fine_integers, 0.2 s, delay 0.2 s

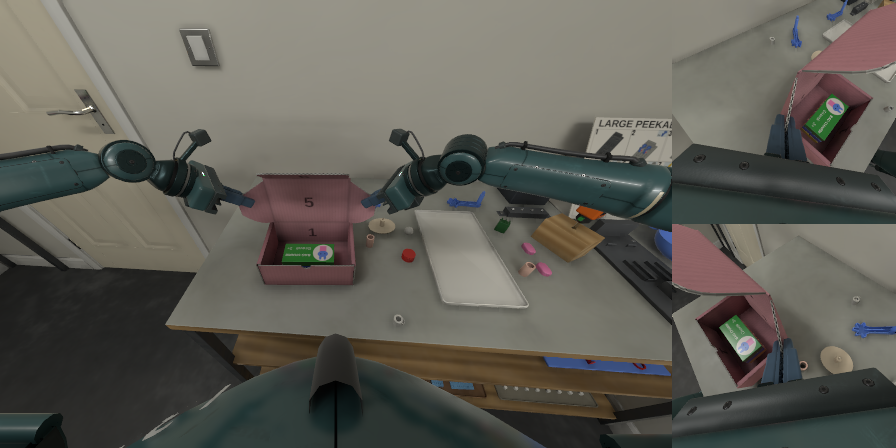R 520 -74 173, 41 59 -70, 84 -53 5, 2. L 523 202 173, 42 -59 -69, -84 -54 -5, 2. Base. Head 0 43. Camera 112 0 484, 73 0 -68, 0 -100 0
52029,-7422,17347,-22816,-12869,-10009,203,52255,20242,17291,22752,-12738,10157,203,0,0,0,-7,7515

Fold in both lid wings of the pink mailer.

50758,-6435,17088,-24980,-9546,-11116,0,50926,19314,16970,24967,-9486,11013,0,-4,4,2,15,7510
